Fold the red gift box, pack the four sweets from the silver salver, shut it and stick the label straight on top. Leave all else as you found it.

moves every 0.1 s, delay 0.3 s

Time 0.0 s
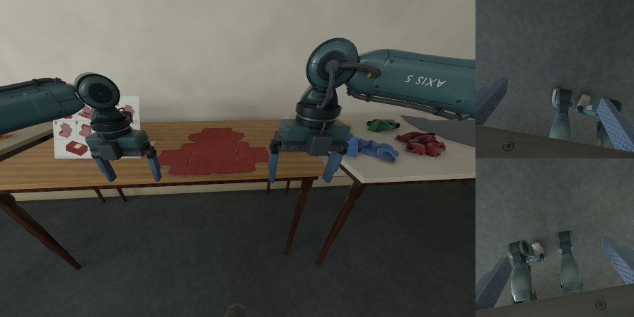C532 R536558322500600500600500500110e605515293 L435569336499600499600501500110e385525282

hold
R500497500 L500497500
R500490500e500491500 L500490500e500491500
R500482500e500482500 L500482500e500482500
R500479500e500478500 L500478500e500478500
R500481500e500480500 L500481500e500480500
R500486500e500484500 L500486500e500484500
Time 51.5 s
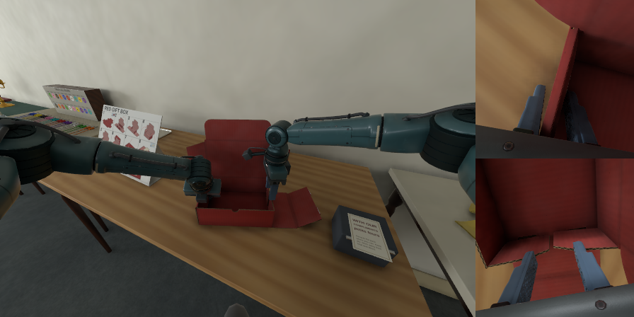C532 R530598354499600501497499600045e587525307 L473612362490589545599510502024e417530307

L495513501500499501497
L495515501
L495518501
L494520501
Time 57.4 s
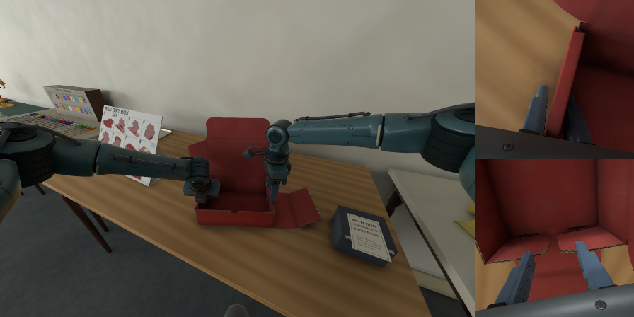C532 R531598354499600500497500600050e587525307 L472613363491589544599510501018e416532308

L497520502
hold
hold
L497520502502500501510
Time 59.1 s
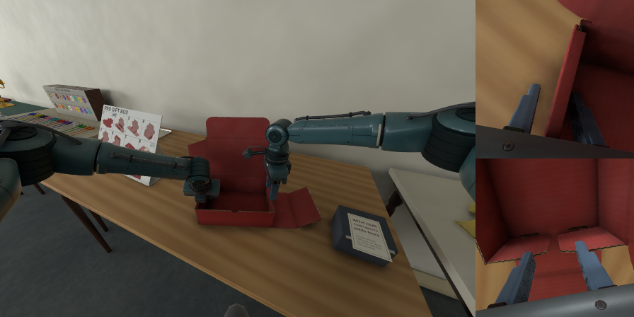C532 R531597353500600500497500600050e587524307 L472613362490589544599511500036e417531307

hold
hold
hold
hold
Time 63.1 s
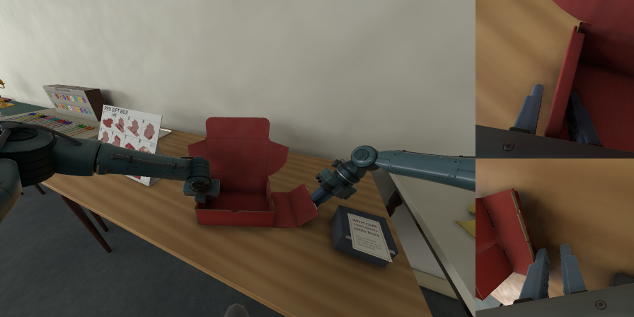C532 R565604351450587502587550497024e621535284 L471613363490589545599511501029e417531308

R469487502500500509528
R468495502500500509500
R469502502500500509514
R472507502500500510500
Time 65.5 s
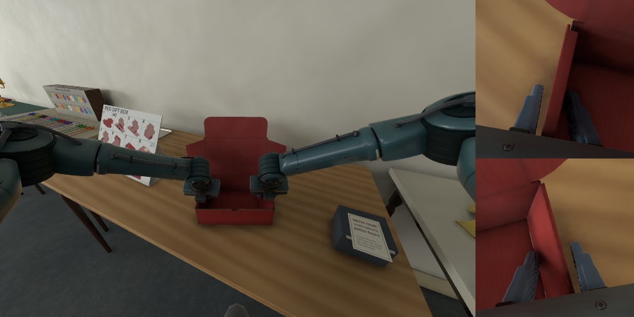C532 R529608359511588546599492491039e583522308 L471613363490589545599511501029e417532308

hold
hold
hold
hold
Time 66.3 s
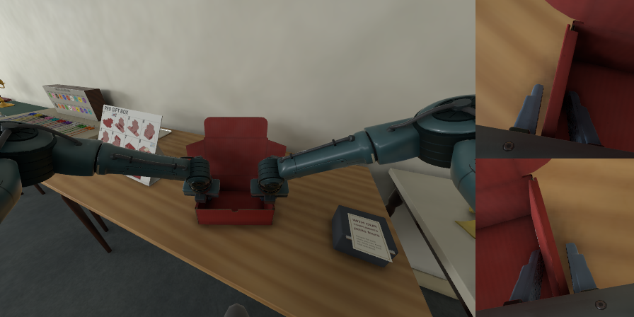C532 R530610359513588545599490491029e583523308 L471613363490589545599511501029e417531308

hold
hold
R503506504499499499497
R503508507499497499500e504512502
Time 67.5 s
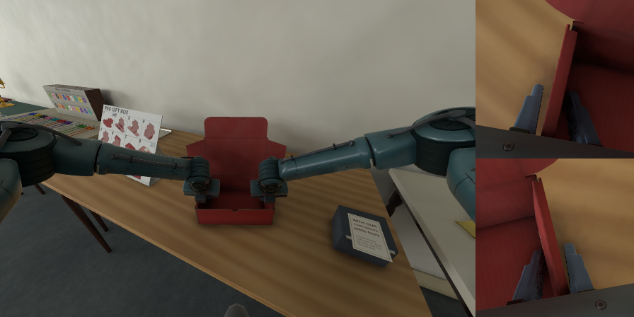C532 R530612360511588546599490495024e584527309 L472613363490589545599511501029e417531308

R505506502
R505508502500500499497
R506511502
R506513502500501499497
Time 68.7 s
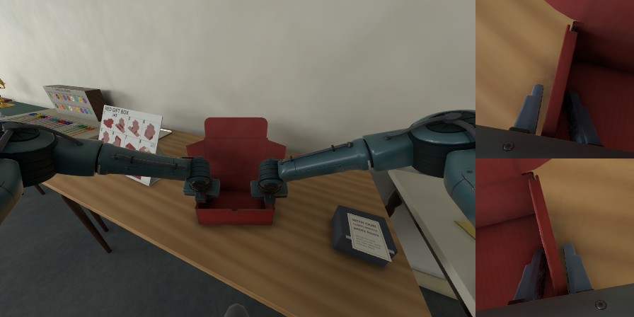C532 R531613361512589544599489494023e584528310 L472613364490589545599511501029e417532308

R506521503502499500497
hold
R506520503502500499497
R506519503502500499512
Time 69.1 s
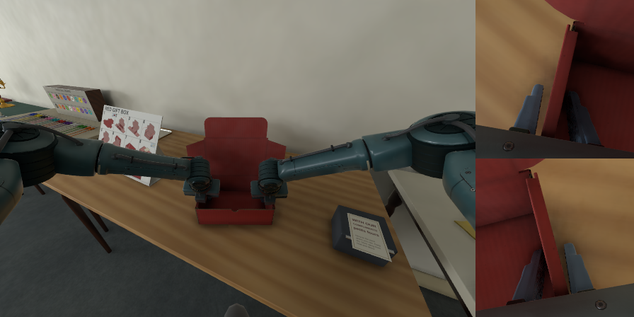C532 R531613361512589544599490494029e584529310 L472613363490589545599511501029e417532308

R504516503
R503511503
R503506503
R503502503
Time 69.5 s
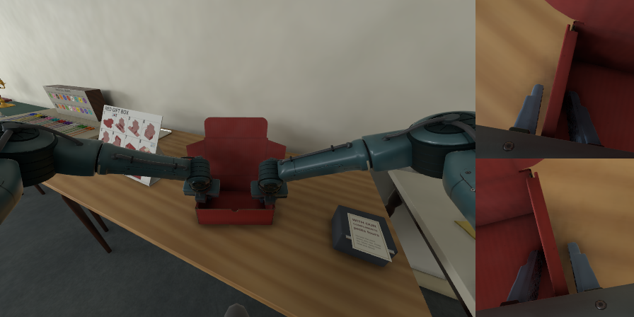C532 R531613361513589543599489494036e584529310 L471613363490589545599511501029e417532308

R503498503e501496499
R503495503
R502497502
hold
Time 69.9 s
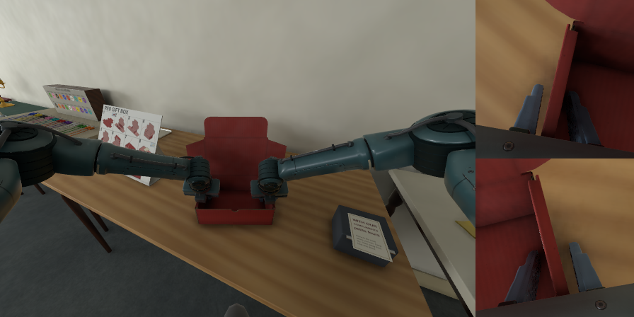C532 R531612360513589544599489494036e584527309 L471613363490589544599511501029e417531308

hold
hold
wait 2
R501501501
hold
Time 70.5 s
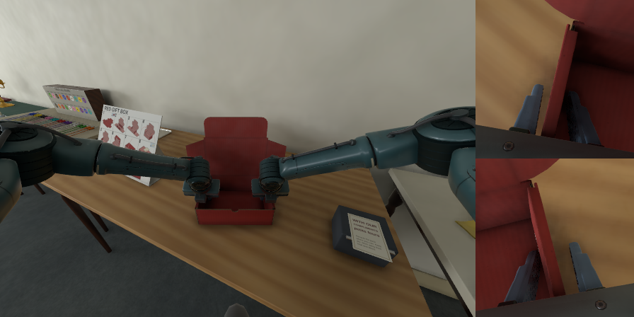C532 R531611361513588545599489494036e585527308 L471613363490589545599511501029e417531307

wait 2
R500503501500500500497
R499505501
R499505501500499500497
R500505501
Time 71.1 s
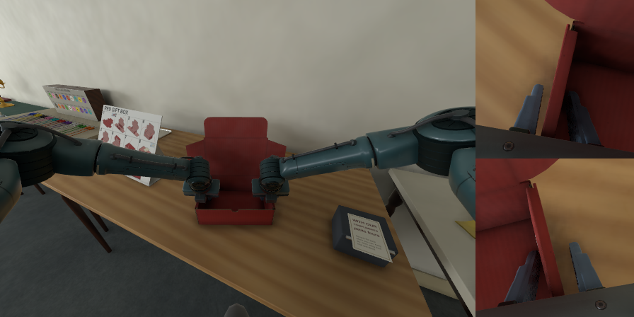C532 R532611361513588545599489494036e585527308 L471613363490589545599511501029e417531307

R501504500499500500497
hold
hold
R501503501500500500497
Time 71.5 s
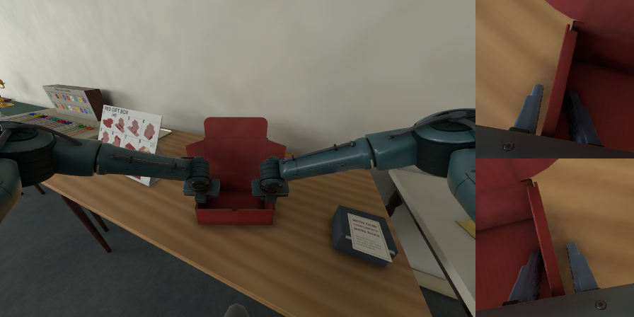C532 R531612361512588545599489495028e585528309 L471613363490589545599511501029e417532308

hold
R501503501500500500497
hold
R502503501501500500497
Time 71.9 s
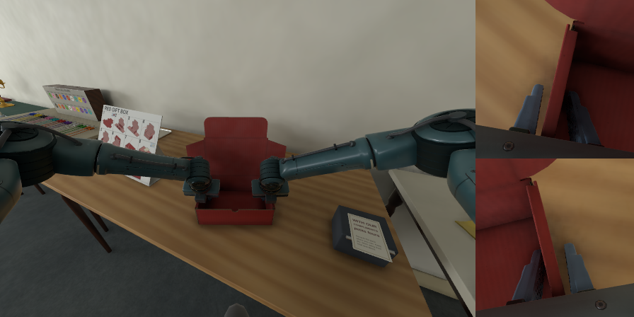C532 R531612361512589545599490494025e585528308 L471613363490589545599511501029e417532308

hold
R502503500500500499497
hold
R501503500500500500497
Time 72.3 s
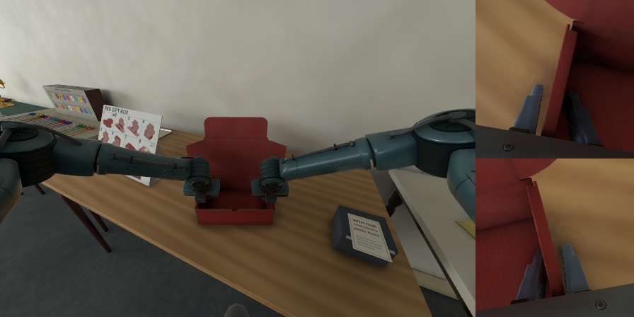C532 R531612361512588545599490494019e585528308 L471613363490589545599511501029e417532308

hold
R502503500500500500497
hold
R502504501500500499497
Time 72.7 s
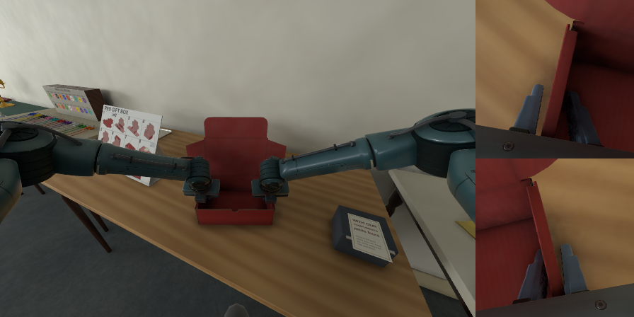C532 R531612361512588545599490494016e585528308 L471613363490589545599511501029e417531308

R502506501
R503508501
R503511501
R503514501
R504516500
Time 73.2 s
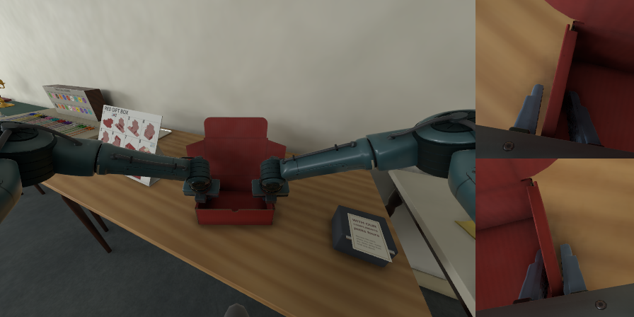C532 R531612361511588545599491495016e586528309 L471613363490589545599511501029e417532308

R504519500
R504520501
R504521501
R504521501
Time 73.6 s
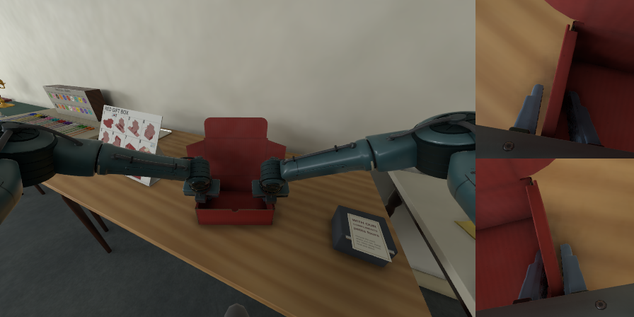C532 R531613361511589545599491494017e585529309 L471613363490589545599511501029e417532308

R505522501
hold
hold
hold
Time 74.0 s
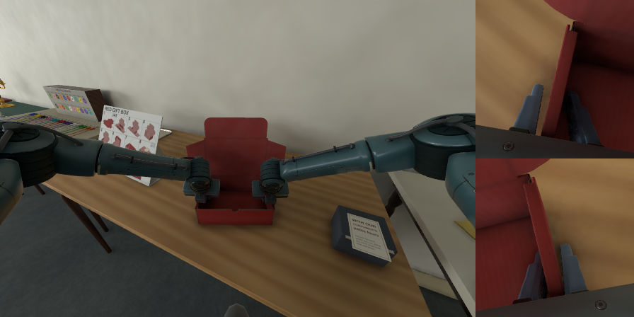C532 R531614361511589544599491494016e586529309 L471613363490589545599511501029e417532308

hold
hold
hold
hold
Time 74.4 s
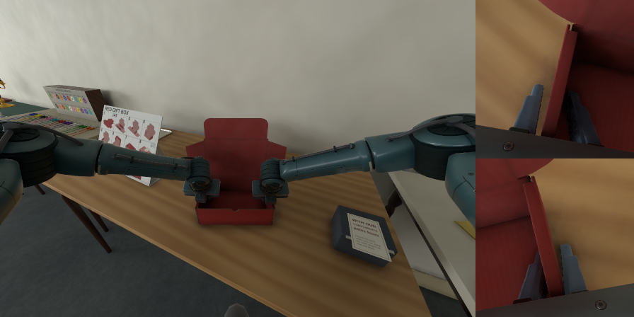C532 R531614361511589544599491494016e585529309 L472613363490589545599511501029e417532308

R505520502502500498510
R505520502502500498507
hold
R504520502
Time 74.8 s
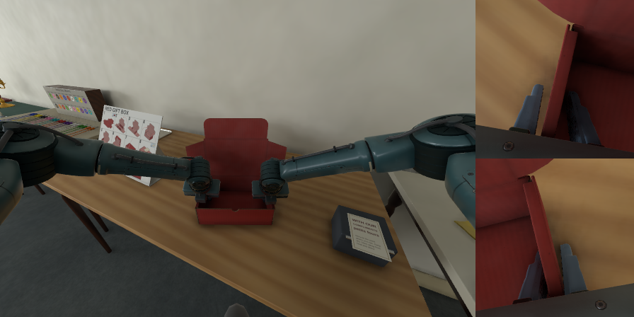C532 R531614361511589544599491494016e585530309 L471613363490589545599511501029e417532308

hold
hold
R504518502503500499513
R502514502
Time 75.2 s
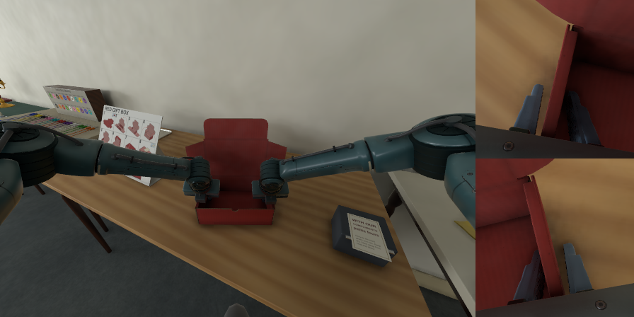C532 R531614361511590543599490495023e585529309 L471613363490589545599511501029e417532308

R502510502e497500501
R502505502
R501500502
R501496502
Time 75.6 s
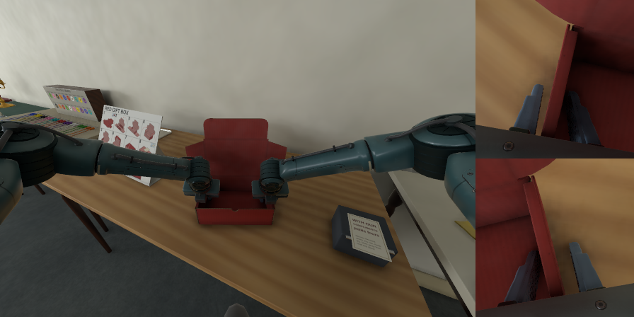C532 R531613361512589543599490495036e585529309 L471613363490589545599511501029e417532308

R500494502
R499496501501500500500
hold
hold
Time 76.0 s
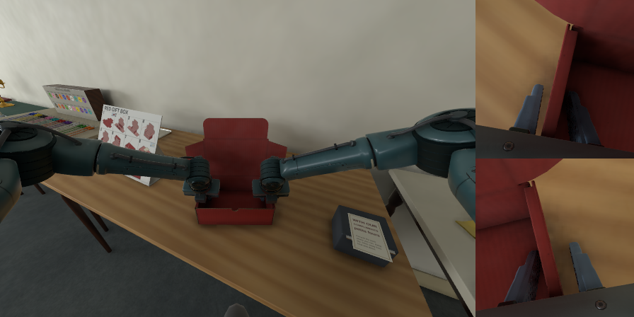C532 R532611361512589545599489494036e585527308 L471613363490589545599511501029e417531307

hold
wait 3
R498490496496499502506 L499497500501498499513
R497477492492498505500 L499486498499497498500e498489497
R498461485486498507500 L500470492493499496500
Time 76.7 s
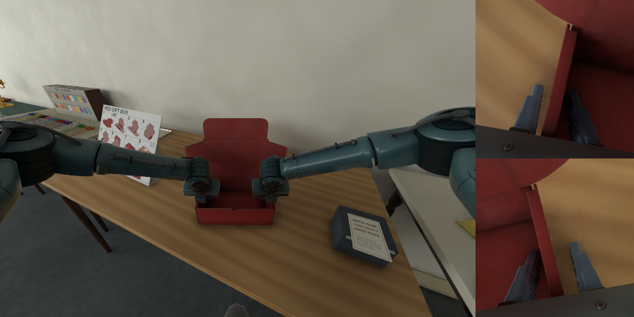C532 R532611361512588545599489494036e585527308 L471613363490589545599511501029e417531307

R501452475481497507500 L500459485487501494525
R510460461483495505500e527484481 L491456481485502494500
R520474448488493502500e534486475 L478460480485503495500
R527483442491492500500e538491471 L461475481490502496500
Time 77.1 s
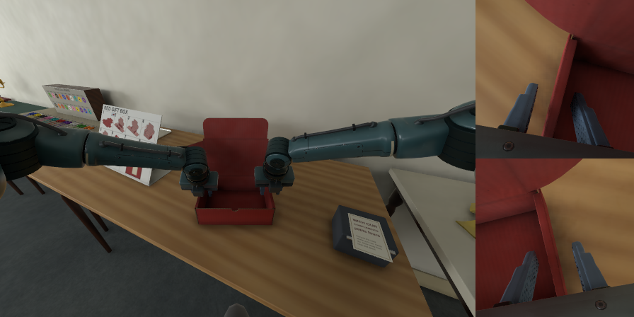C532 R531595354503596527600498499042e592521303 L471602359494594534600505502051e413525304

R529487440492492499497e539496468 L446491484
R529489439493492499500e537499465 L439498486
R529490439493491498500e535502463 L439499487
R529490441493492498500e533506462 L443499487500500501500
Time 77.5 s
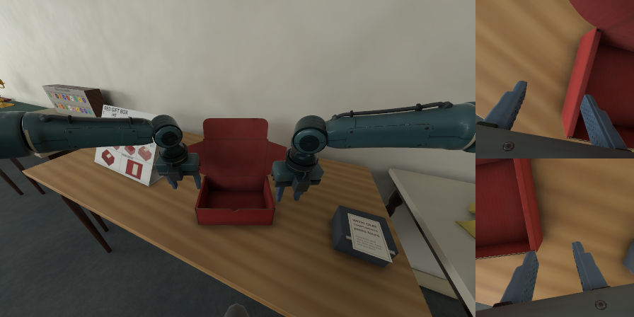C532 R542586330499599513599500510039e609517290 L455590351501598521600499499067e397523293

R527490446493493499500e529509463 L448499488
R521493458494494499500 L460499491
R514496471496496499500 L473500494
R507498485497498499500 L486501498
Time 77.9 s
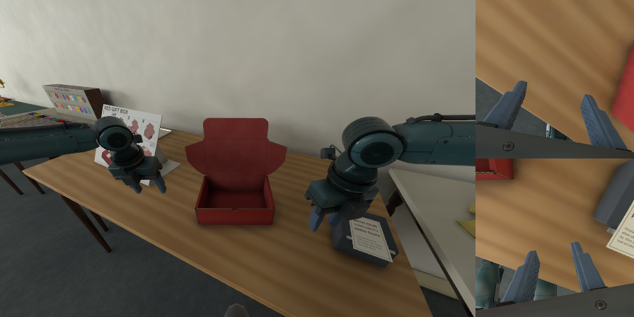C532 R554581305499600504597500522039e623519273 L430589345501598521600500499067e381526277

hold
R501501500 L500500500
hold
hold
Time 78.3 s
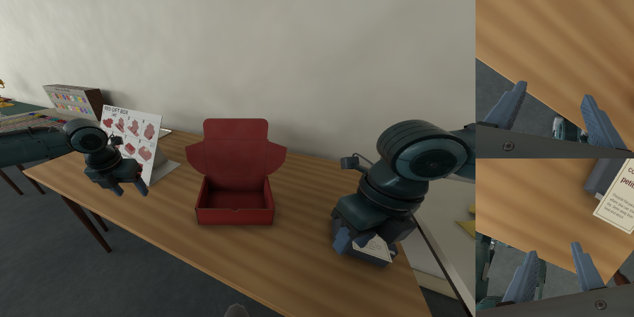C532 R557579297500600500596500527039e627521268 L422589344500598521600500499067e378528272

hold
R500500500
R500499499 L500499501
hold
R500500500 L500500500
hold
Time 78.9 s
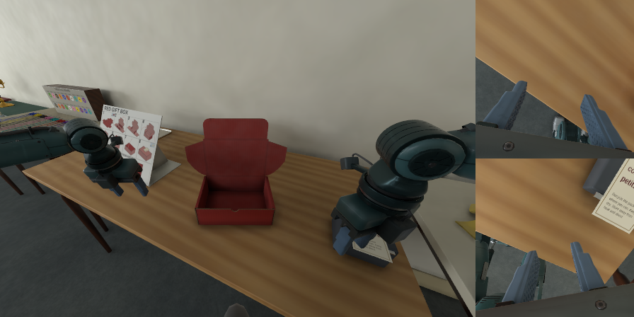C532 R558579297500600500596500526039e627521268 L423589344500598520600500499067e378528272

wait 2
B501503500
B502505499
B503508499
B504510499
B505513499
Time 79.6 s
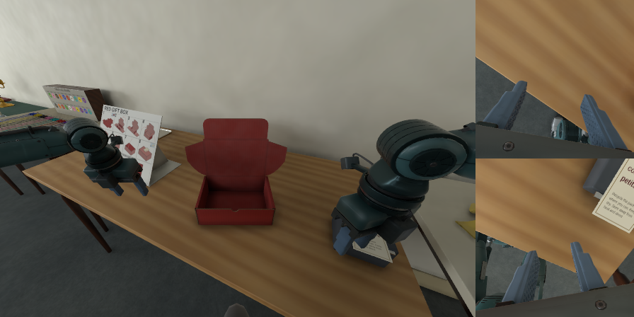C532 R558579297500600500596500526039e627521268 L422589344500598521600500499067e378528272

B506515499
B507518498
B508520498
B509522498
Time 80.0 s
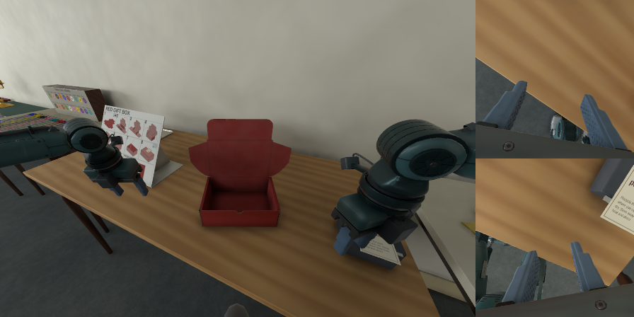C532 R558579297500600500596500526039e626521268 L422589344500598520600500499067e377528272

B510524498
B511526498
B512528497
B512530497
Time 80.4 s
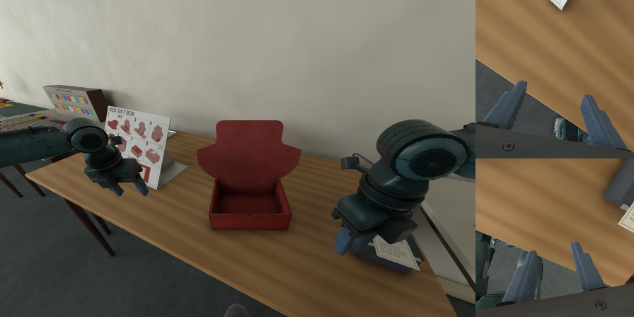C532 R558579297500600500596500526039e626521269 L423589344500598521600500499067e377528273

B513531497
B514532497
B514534497
B514536497
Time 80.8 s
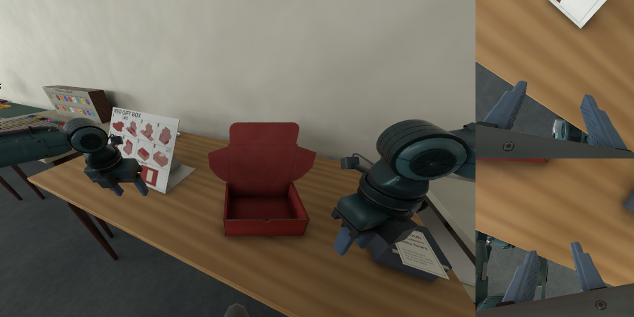C532 R558579297500600500596500526039e625521269 L423589344500598520600500499067e376528273

B515537496
B516537496
B516538497
B516538497
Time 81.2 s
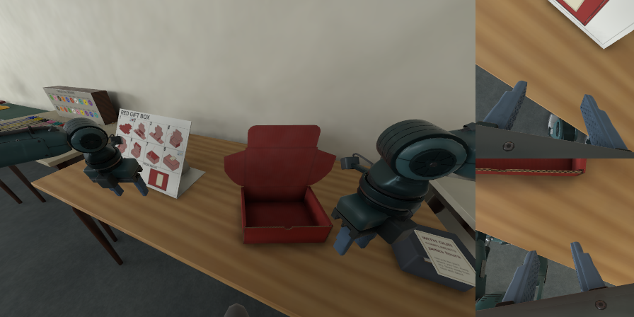C532 R558579297500600500596500526039e625521269 L423589344500598521600500499067e376528273

B516539496
B516539496
B516539496
B516539496
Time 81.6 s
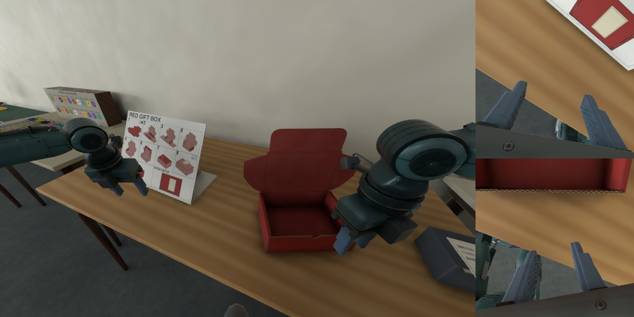C532 R558579297500600500596500526039e625521269 L423589344500598520600500499067e376528273

B516539496
B516538497
B516538497
B515537497
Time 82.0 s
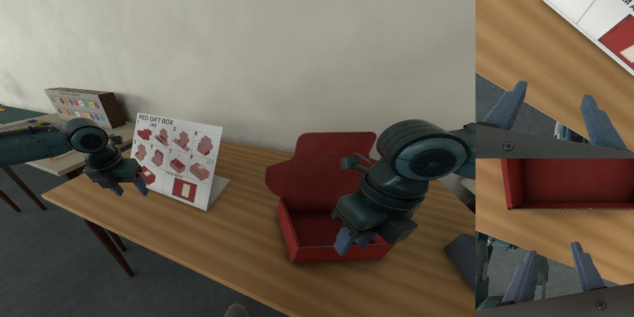C532 R558579297500600500596500526039e625521269 L423589344500598520600500499067e376528273

B515536496
B514535496
B514533497
B513532497
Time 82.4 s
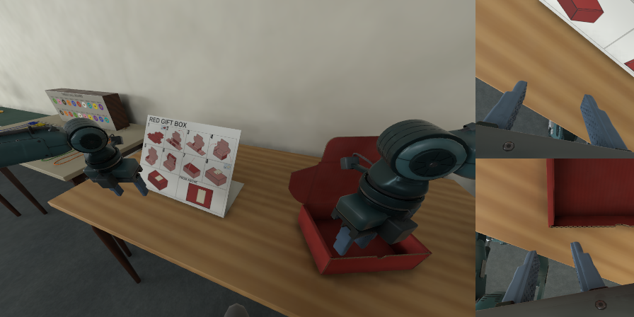C532 R558579297500600500596500526039e625521269 L423589344500598520600500499067e376528273

B513530497
B512529497
B511527498
B510525498
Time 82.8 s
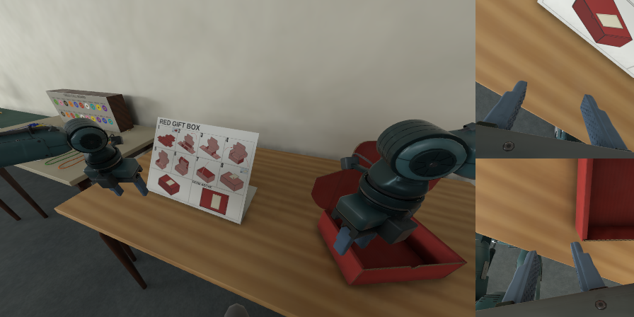C532 R558579297500600500596500526039e626521269 L423589344500598520600500499067e377528273

B509523498
B509521498
B508518498
B507516498
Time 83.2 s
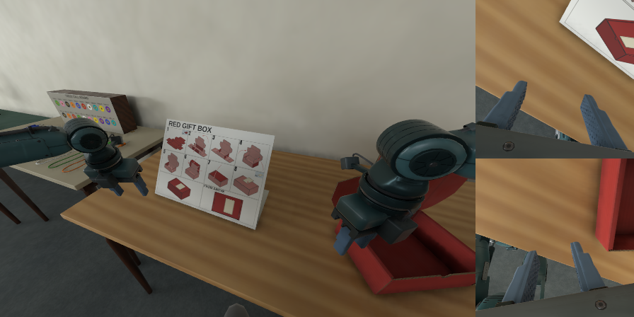C532 R558579297500600500596500526039e626521268 L423589344500598520600500499067e377528273

B505514499
B504511499
B504508499
B503506499
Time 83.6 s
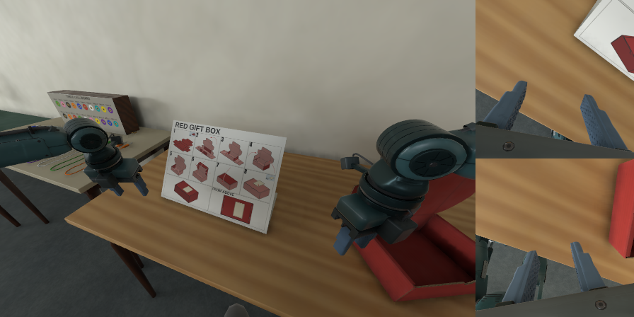C532 R558579297500600500596500526039e626521268 L423589344500598520600500499067e377528272

B501504500
hold
B503503497
B506508492
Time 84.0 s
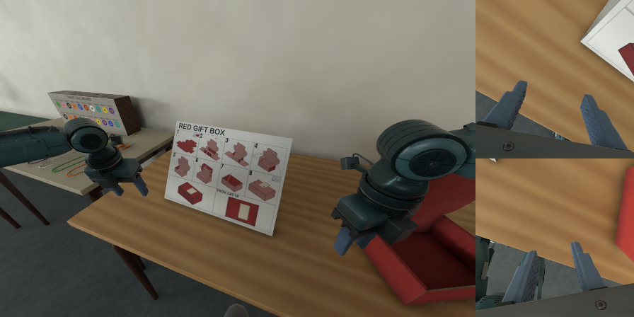C532 R558579297500600500596500526039e627521268 L423589344500598520600500499067e378528272

B510514487
B513519483
B517523479
B519526476
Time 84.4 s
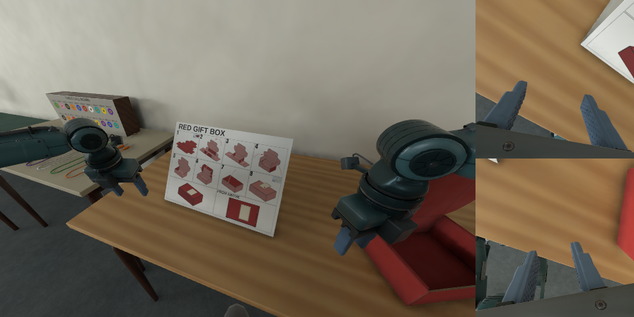C532 R558579297500600500596500526039e626521268 L422589344500598520600500499067e377528273

B522530473
B524532470
B525534468
B526535468
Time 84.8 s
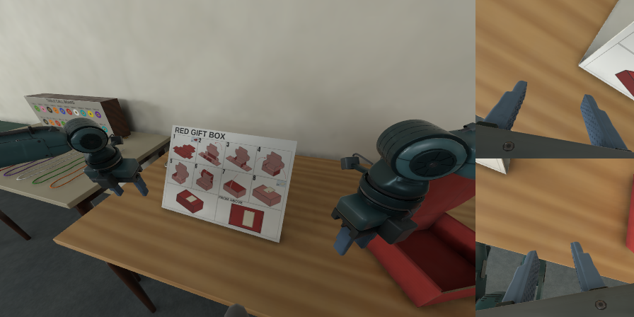C532 R558579297500600500596500526039e626521268 L423589344500598520600500499067e377528275

B526535468
B526534468
B525534468
B524532470
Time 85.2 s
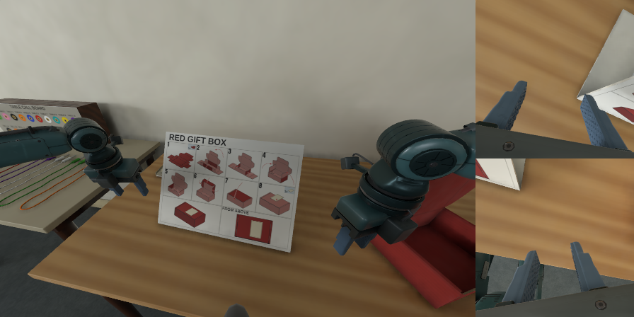C532 R558579297500600500596500526039e626521268 L423589344500598520600500499067e377528275

B521529472
B519526475
B516522479
B513518484
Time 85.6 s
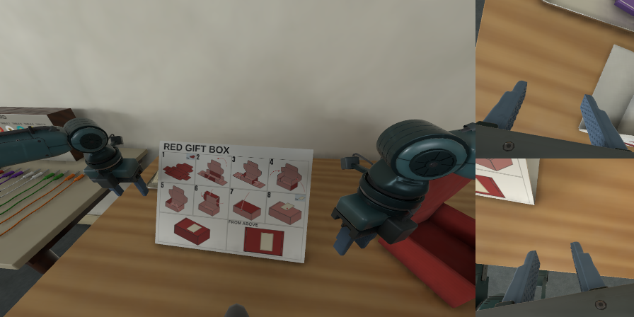C532 R558579297500600500596500526039e626521268 L423589344500598520600500499067e377528274

B510514488
B506509492
hold
hold
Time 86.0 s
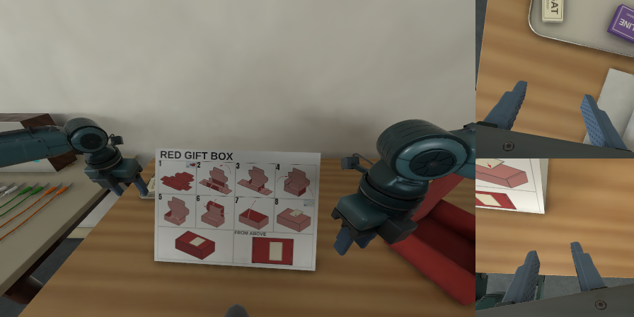C532 R558579297500600500596500526039e627521268 L423589344500598520600500499067e378528273

hold
hold
hold
hold
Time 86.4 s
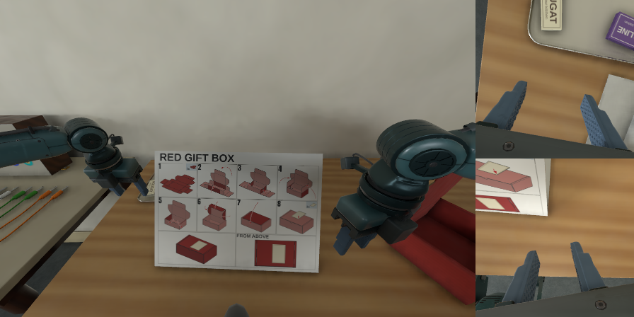C532 R558579297500600500596500526039e627521268 L423589344500598520600500499067e378528272

L503499507500507500500
L506499517500515500500
L509499527500525500500
L512499534499533501500
L514498538499537501500
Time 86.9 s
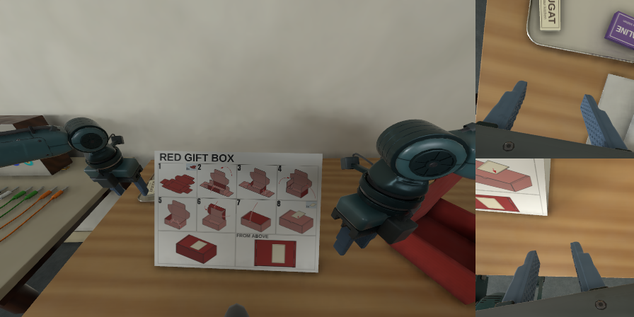C532 R558579297500600500596500526039e627521268 L423589346502598520600500491067e380528275

L516498539500539501500e528501534
L518498537500540500500e531503533
L521498532500540500500e534504532
L525499525501540501500
